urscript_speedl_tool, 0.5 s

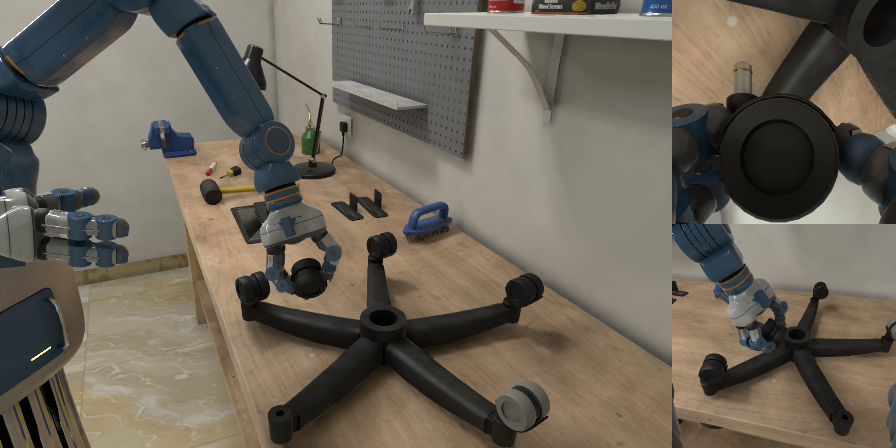R -278 222 535, 81 17 56, 56 5 -83, 115, tips 0 -72 116, 15 70 117, -15 70 117. L -48 405 727, 30 89 -34, 95 -31 3, 41, tips 0 31 114, 16 -33 117, -16 -32 117. Camera 1447, 0 40 92, 100 1 0

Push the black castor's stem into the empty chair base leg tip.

speedl(in_tool([0.000, 0.000, 0.000, 0.00, 0.00, 0.00]), a=5) # right
rq_move(0) # right
set_thumb([0.000, 0.000, 0.000]) # right
set_index([0.000, 0.000, 0.000]) # right
set_middle([0.000, 0.000, 0.000]) # right
speedl(in_tool([-0.196, -0.087, 0.083, 0.19, -0.37, -0.51]), a=5) # left
rq_move(197) # left
set_thumb([0.000, 0.000, 0.000]) # left
set_index([0.000, 0.000, 0.000]) # left
set_middle([0.000, 0.000, 0.000]) # left
